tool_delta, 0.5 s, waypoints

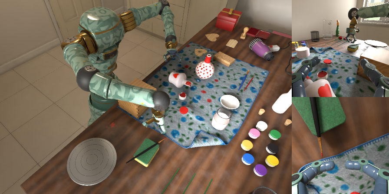R 45 638 398, 0 100 0, -58 0 82, 12, tips 0 -12 83, 0 11 83. L 130 561 741, -4 0 -100, -100 0 4, 54, tips 0 32 97, 0 -32 97. Camera 1463, 0 75 67, 100 0 0

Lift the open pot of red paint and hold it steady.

R319577509500501480507t500497501i500503502 L500500500500500500501t500500500i500500500
